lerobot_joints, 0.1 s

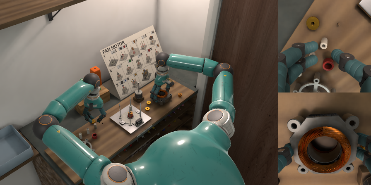R joints 100 78 -64 95 94 -92 -60, 544 -311 48, 0 -1 -100, -18 98 -1, 85, tips 0 -52 145, 12 51 147, -12 51 147. L joints 122 51 -80 90 -82 90 -68, 551 90 80, 3 4 -100, -68 -73 -5, 19, tips 0 19 146, 12 -18 147, -12 -18 147. Torso joints 369. Base. Camera -371 440 1046, 64 -42 -64, -56 -83 -1
{"right_j1.pos": 100.1, "right_j2.pos": 78.4, "right_j3.pos": -64.5, "right_j4.pos": 95.1, "right_j5.pos": 94.5, "right_j6.pos": -91.9, "right_j7.pos": -59.6, "right_grip.pos": 67, "right_thumb_x.pos": 0.0, "right_thumb_y.pos": -51.6, "right_thumb_z.pos": 145.5, "right_index_x.pos": 11.5, "right_index_y.pos": 50.6, "right_index_z.pos": 146.6, "right_middle_x.pos": -11.5, "right_middle_y.pos": 50.5, "right_middle_z.pos": 146.5, "left_j1.pos": 121.8, "left_j2.pos": 51.4, "left_j3.pos": -79.8, "left_j4.pos": 89.6, "left_j5.pos": -82.0, "left_j6.pos": 90.4, "left_j7.pos": -68.3, "left_grip.pos": 15, "left_thumb_x.pos": 0.0, "left_thumb_y.pos": 18.8, "left_thumb_z.pos": 145.8, "left_index_x.pos": 11.5, "left_index_y.pos": -17.6, "left_index_z.pos": 146.5, "left_middle_x.pos": -11.5, "left_middle_y.pos": -17.9, "left_middle_z.pos": 146.7, "t1.pos": 369.2, "forward.pos": 0.0, "left.pos": 0.0, "turn_left.pos": 0.0}

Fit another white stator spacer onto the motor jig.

{"right_j1.pos": 100.1, "right_j2.pos": 78.4, "right_j3.pos": -64.5, "right_j4.pos": 95.0, "right_j5.pos": 94.6, "right_j6.pos": -91.8, "right_j7.pos": -59.7, "right_grip.pos": 56, "right_thumb_x.pos": 0.0, "right_thumb_y.pos": -10.3, "right_thumb_z.pos": 137.5, "right_index_x.pos": 11.5, "right_index_y.pos": 16.6, "right_index_z.pos": 142.6, "right_middle_x.pos": -11.5, "right_middle_y.pos": 16.6, "right_middle_z.pos": 142.5, "left_j1.pos": 120.5, "left_j2.pos": 50.8, "left_j3.pos": -80.3, "left_j4.pos": 89.6, "left_j5.pos": -82.9, "left_j6.pos": 89.5, "left_j7.pos": -68.3, "left_grip.pos": 15, "left_thumb_x.pos": 0.0, "left_thumb_y.pos": 18.9, "left_thumb_z.pos": 145.8, "left_index_x.pos": 11.5, "left_index_y.pos": -17.7, "left_index_z.pos": 146.4, "left_middle_x.pos": -11.5, "left_middle_y.pos": -18.0, "left_middle_z.pos": 146.6, "t1.pos": 369.2, "forward.pos": 0.0, "left.pos": 0.0, "turn_left.pos": 0.0}
